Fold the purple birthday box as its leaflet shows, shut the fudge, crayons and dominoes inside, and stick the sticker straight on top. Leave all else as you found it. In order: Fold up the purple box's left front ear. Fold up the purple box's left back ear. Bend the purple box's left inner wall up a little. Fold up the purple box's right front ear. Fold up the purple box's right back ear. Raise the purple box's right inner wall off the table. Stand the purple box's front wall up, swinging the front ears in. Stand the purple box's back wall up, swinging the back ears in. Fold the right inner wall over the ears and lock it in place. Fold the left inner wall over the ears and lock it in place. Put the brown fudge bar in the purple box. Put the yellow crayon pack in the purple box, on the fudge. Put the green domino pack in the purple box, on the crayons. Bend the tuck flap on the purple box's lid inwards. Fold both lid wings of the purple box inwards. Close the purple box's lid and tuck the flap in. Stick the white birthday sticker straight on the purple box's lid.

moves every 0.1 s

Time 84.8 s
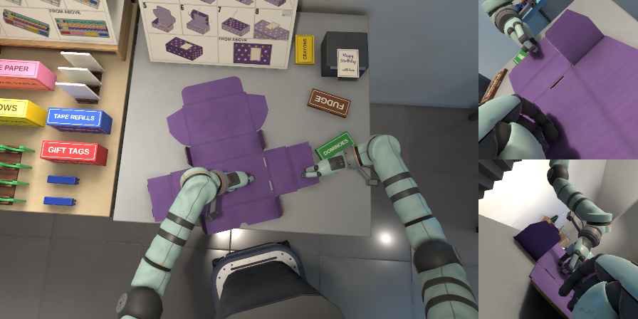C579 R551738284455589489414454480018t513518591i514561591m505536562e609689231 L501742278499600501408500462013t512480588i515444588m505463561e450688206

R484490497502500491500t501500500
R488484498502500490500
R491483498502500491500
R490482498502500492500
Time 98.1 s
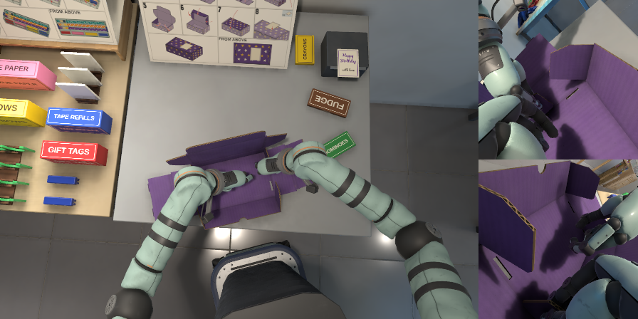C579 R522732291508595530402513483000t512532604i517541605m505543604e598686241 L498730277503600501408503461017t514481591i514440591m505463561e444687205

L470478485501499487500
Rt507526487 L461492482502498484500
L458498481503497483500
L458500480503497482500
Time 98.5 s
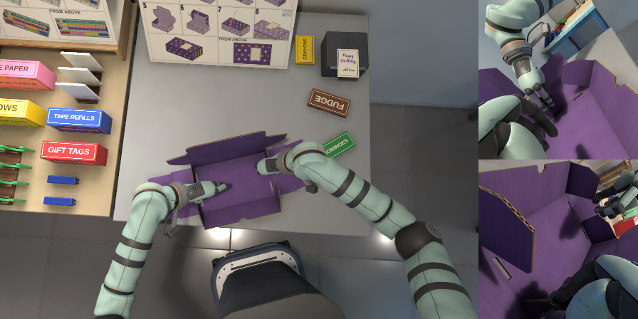C579 R521732291508595530402513483000t512532604i517541605m505542604e598686241 L482726270526596505413526458018t514482591i514439591m505463562e433690192

R501502499 L458501480502497482500e488507467
L461501481502498484500e492506474
L476500488502499490500
L491500496
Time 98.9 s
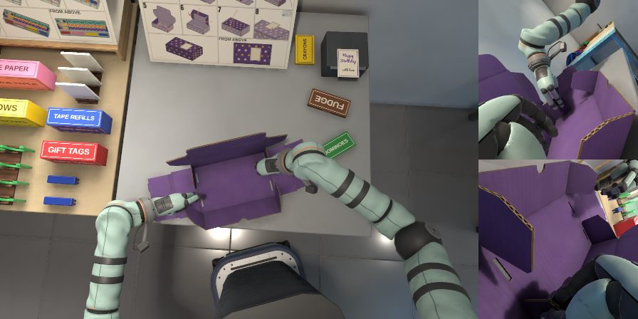C579 R521733291508595530402513483000t512532604i517541605m505542604e598686241 L470727264544589509421543457018t514482591i514439591m505463562e428692180

hold
hold
hold
hold
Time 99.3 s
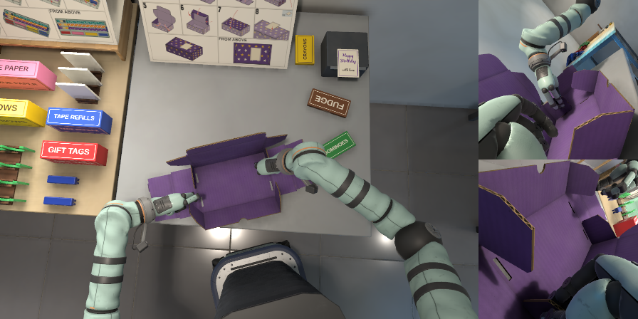C579 R521733291508595530402513483000t512532604i517541605m505542604e598686241 L469727264544589509421543457018t514482591i514439591m505463562e428692180

L501499499
hold
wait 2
Lt503498501i500497502m500500501
L500499499t522487502i499485506m499501513
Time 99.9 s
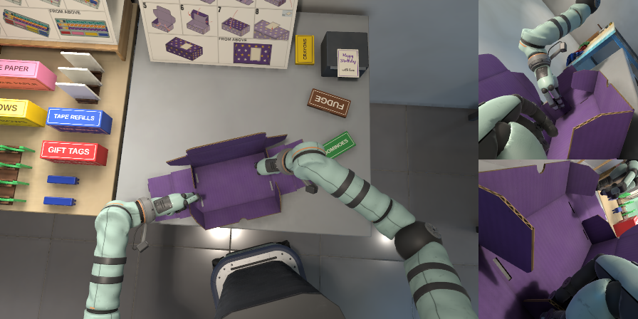C579 R521733291508595530402513483000t512532604i517541605m505542604e598686241 L469727264544589509421543457018t516481591i514437593m505464563e428692180

Lt537471496i501462503m498476538
Lt538456484i504453494m498432537
Lt519449473i508459485m499415512
Rt507526487m499494498 Lt497455473i507477487m500435489
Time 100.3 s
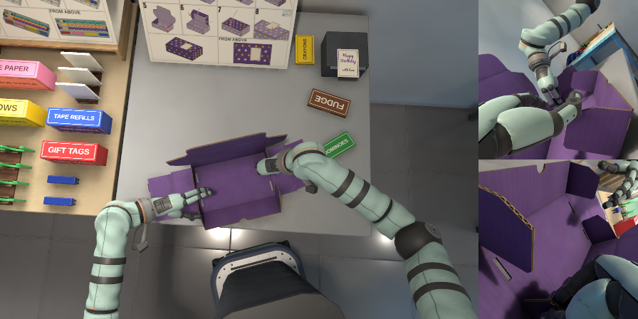C579 R521733291508595530402513483000t512532604i517541605m505542604e598686241 L469727264544589509421543457031t560432574i519386587m503392601e428692180

Lt491473482i505490492
Li503497496m500491492
Lt493497500m500494494
Rt508526487m501495498 L501506497t496498500
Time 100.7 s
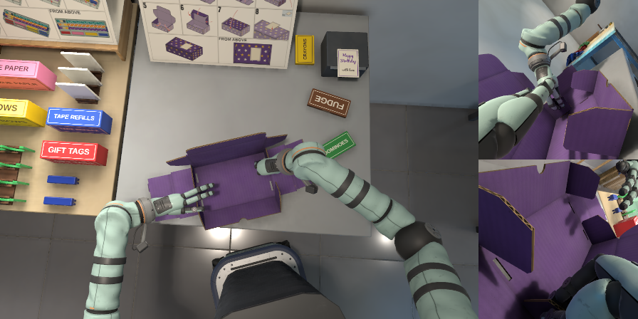C579 R521733291508595530402513483000t512532604i517541605m503543605e598686241 L469727263544589509421543457024t548413563i523380582m503374588e428692180

L502518493t497499500
L503522493m500498499
L502517497
L500511501500499500500
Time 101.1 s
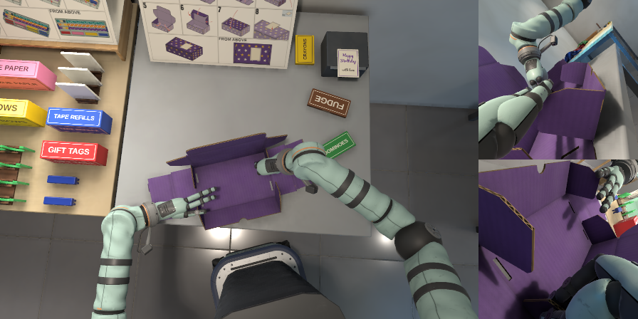C579 R521733291508595530402513483000t513532604i517541605m504543605e598686241 L470736262544589509421544457024t547412561i523380581m503371586e431694179

L500506505t499500500
L499505507t499500502
L499505509
L499505511t499501503
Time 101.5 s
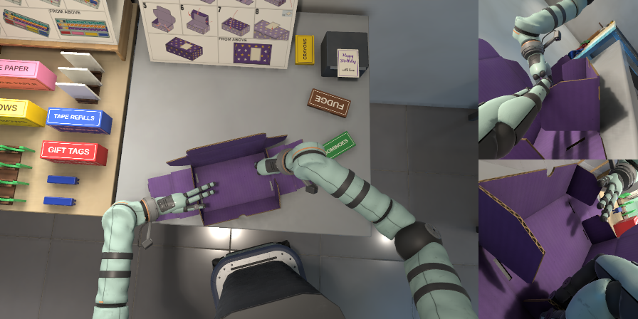C579 R521733291508595530402513483000t513532604i517541605m504543605e598686241 L469737266545589509422544456023t546411560i523380581m503371586e433694183

L499505512t500502503
L498506512
L498507511t501502504
L499508511t500502504
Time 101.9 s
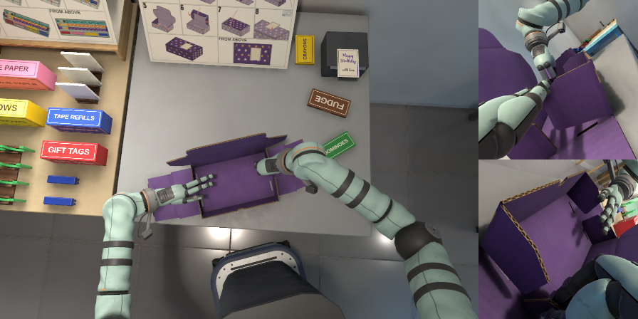C579 R521733291508595530402513483000t513532604i517541605m504543605e598686241 L468739271545589509422544456023t544411561i523380581m503371586e435692189

L499509511
L499510508t503503504
L501510505t504503503m500502502
L502510503t505503503m499502502
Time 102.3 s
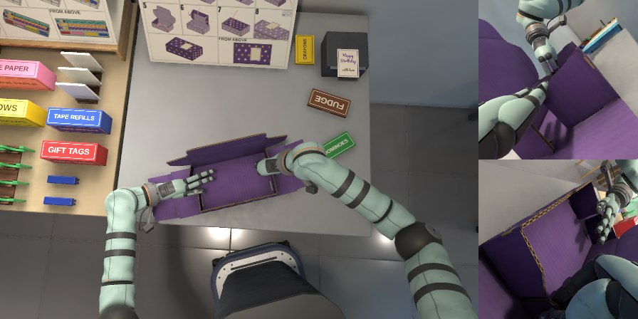C579 R522733291508595530402513483000t513532604i517541605m504543605e598686241 L468742275545589509422544456023t544411562i523380581m504372587e438691195

L505509501t503503503
L506508499t504503503m500499499
Lt506504503m500499498
Lt507505504m500499498
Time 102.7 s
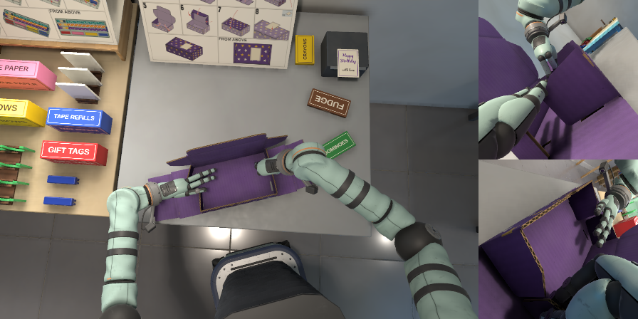C579 R522733291508595530402513483000t513532604i517541605m504543605e598686241 L469743275545589510422545456022t543410560i523380581m504372586e439691196

L502507499
Lt508506504
L502507498499501501500t508506505
hold
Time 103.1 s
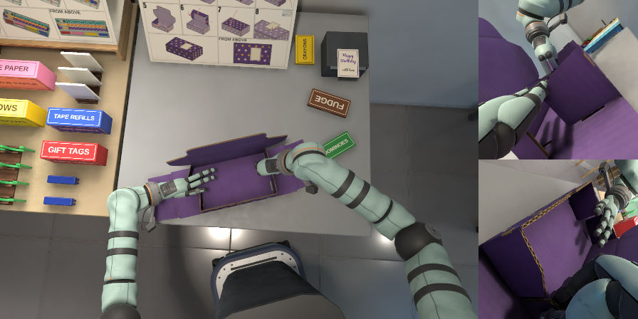C579 R522733291508595530402513483000t513532604i517541605m504543605e598686241 L469743276546588510422545456023t544411561i523380581m504371585e439691196

Lt509507505
Rt504514495i499491496m500497499 Lt509507505
R501502500t500499500i500499500m500499500 Lt510507505
Ri500501500m500501500 L502508498t511508505
Rt501499500i501502500m500502500
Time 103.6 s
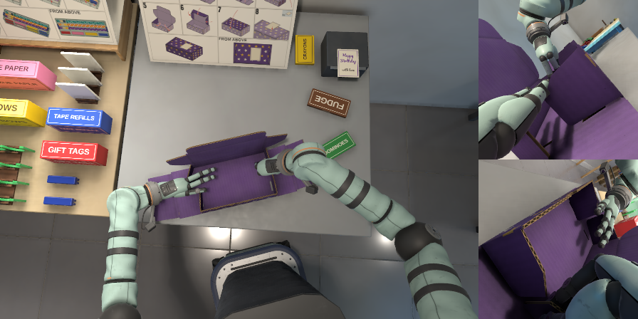C579 R522733291508595530402513483001t512529605i517541605m504543605e598686241 L469743276546588510422545456024t546412562i523380581m504371585e439691197

Rt501499500i500505501m500503500 Lt510508505
Rt501499500i500505501m500503500 Lt510508504m500500501
Rt501493499i500515499m500509500
Rt501488499i500519499m500513500 Lt510507504
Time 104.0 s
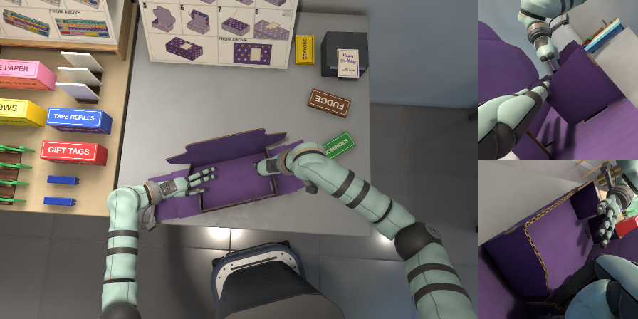C579 R522733291508595529402513483012t513525604i517549606m504550605e598686240 L469743276546588510422545456025t545413563i523380581m504371585e439691197

Rt500491500i501515500 Lt512508503
Rt500497500i501507500 Lm499500499
Lt510507504m499500499
Lt510508504m499500500
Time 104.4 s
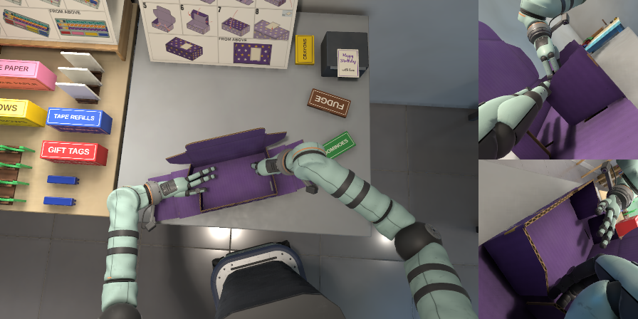C579 R522733291508595529402513483027t513519604i518559605m504559605e598686240 L469743276546588510422545455025t546413563i523380581m503371585e439691197

Ri500499500 Lt511507503m500500501
R499499499 Lt510507503
Lm501500500
Lm501501501
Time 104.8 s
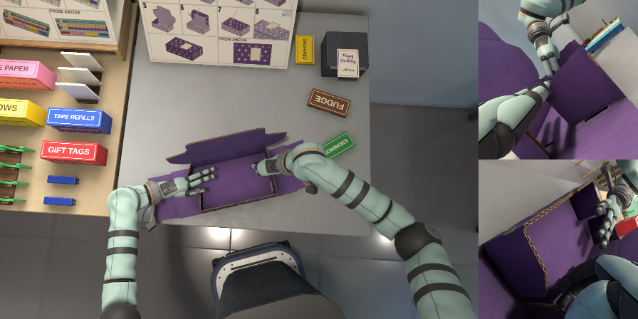C579 R522733291508595529402513483026t513520604i518558605m504559605e598686240 L469743276546588510422545455025t545413563i523380581m503371586e439691197

Lt512507502
Lt513508502
R500496500
R500482500 Lt514508502
